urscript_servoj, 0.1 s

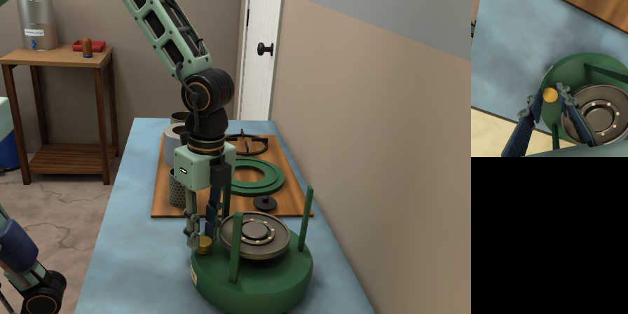R joints 3 47 -20 95 21 42 19, 536 -155 93, 0 0 -100, 79 62 0, 30. Torso joints 397. Base. Camera 497 -784 568, 13 89 -44, 99 -11 7
servoj([0.0469, 0.8217, -0.3446, 1.6587, 0.3744, 0.7284, 0.3308])
rq_move(199)
set_torso([0.397])
set_base([0.000, 0.000, 0.0000])

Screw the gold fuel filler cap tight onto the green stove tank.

servoj([0.0503, 0.8206, -0.3398, 1.6589, 0.3691, 0.7272, 0.3171])
rq_move(171)
set_base([0.000, 0.000, -0.0001])
